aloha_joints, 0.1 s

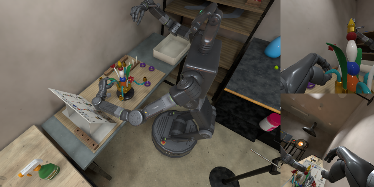R joints 65 43 -25 84 135 -73 -39, 468 -168 1335, -1 81 -58, 15 58 80, 31, tips 15 24 124, 24 70 125, 7 69 125, -10 41 66, -21 39 59. L joints 49 32 -42 51 141 -70 -57, 556 150 1019, -18 -85 -49, -62 49 -61, 6, tips 15 -35 125, 25 -55 126, 7 -56 125, -10 -43 56, -21 -38 54. Torso joints 375. Base. Camera 37 752 1876, 26 -54 -80, -92 -38 -4
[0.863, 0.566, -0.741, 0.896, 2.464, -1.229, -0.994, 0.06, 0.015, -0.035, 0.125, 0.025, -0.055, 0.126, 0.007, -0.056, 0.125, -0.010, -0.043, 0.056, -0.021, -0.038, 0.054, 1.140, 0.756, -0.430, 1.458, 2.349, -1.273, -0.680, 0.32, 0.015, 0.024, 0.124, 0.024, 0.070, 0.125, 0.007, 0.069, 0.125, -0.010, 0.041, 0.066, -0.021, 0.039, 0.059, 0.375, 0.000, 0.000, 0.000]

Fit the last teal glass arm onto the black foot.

[0.858, 0.569, -0.727, 0.908, 2.454, -1.228, -0.984, 0.06, 0.015, -0.034, 0.125, 0.024, -0.057, 0.126, 0.007, -0.057, 0.125, -0.010, -0.043, 0.055, -0.020, -0.038, 0.054, 1.097, 0.776, -0.460, 1.447, 2.300, -1.368, -0.749, 0.59, 0.015, 0.009, 0.124, 0.024, 0.085, 0.125, 0.007, 0.084, 0.125, -0.010, 0.040, 0.065, -0.021, 0.039, 0.059, 0.375, 0.000, 0.000, 0.000]
